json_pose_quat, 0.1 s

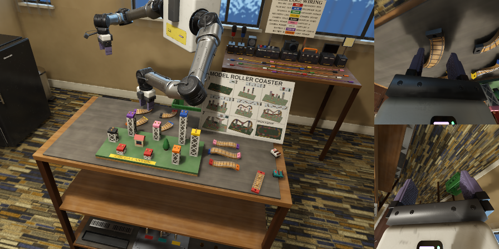R 385 -339 207, 0 0 -100, 0 -100 0, 94. L 348 139 51, 1 2 -100, -25 97 2, 50. Base. Camera 858 1213 782, -48 -65 -58, -83 56 6
{"right": {"position": [0.385, -0.339, 0.207], "rotation": [0.000, 1.000, 0.000, 0.000], "gripper": 0.094}, "left": {"position": [0.348, 0.139, 0.051], "rotation": [0.005, -0.127, 0.992, 0.009], "gripper": 0.050}, "base": [0.000, 0.000, 0.000]}

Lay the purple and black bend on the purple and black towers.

{"right": {"position": [0.385, -0.339, 0.208]}, "left": {"position": [0.348, 0.139, 0.037], "rotation": [0.010, -0.127, 0.992, 0.017]}}
